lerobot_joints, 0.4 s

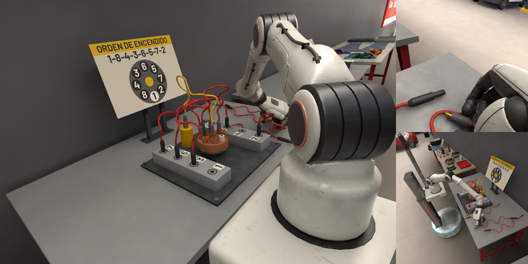R joints 50 66 63 141 -63 -14, 437 -694 829, 18 -38 -91, -90 -43 0, 15, tips 24 41 155, 24 93 156, 9 62 105, -14 57 94, -30 55 84. Torso joints 588. Base. Camera 0 383 1328, 61 -67 -43, -76 -64 -7
{"j1.pos": 49.7, "j2.pos": 65.9, "j3.pos": 63.1, "j4.pos": 141.2, "j5.pos": -62.8, "j6.pos": -14.2, "grip.pos": 11, "thumb_x.pos": 24.1, "thumb_y.pos": 40.6, "thumb_z.pos": 154.6, "index_x.pos": 24.2, "index_y.pos": 93.3, "index_z.pos": 156.5, "middle_x.pos": 9.0, "middle_y.pos": 61.5, "middle_z.pos": 105.3, "ring_x.pos": -14.3, "ring_y.pos": 56.9, "ring_z.pos": 93.6, "little_x.pos": -30.1, "little_y.pos": 55.2, "little_z.pos": 84.4, "t1.pos": 587.5, "forward.pos": 0.0, "left.pos": 0.0, "turn_left.pos": 0.0}

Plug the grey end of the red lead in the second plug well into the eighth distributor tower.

{"j1.pos": 48.3, "j2.pos": 67.9, "j3.pos": 61.0, "j4.pos": 142.0, "j5.pos": -63.9, "j6.pos": -13.1, "grip.pos": 12, "thumb_x.pos": 24.2, "thumb_y.pos": 40.5, "thumb_z.pos": 154.6, "index_x.pos": 24.0, "index_y.pos": 92.8, "index_z.pos": 156.4, "middle_x.pos": 8.7, "middle_y.pos": 62.0, "middle_z.pos": 105.0, "ring_x.pos": -14.5, "ring_y.pos": 56.9, "ring_z.pos": 93.6, "little_x.pos": -29.6, "little_y.pos": 55.1, "little_z.pos": 84.3, "t1.pos": 587.5, "forward.pos": -0.1, "left.pos": 0.0, "turn_left.pos": 0.0}
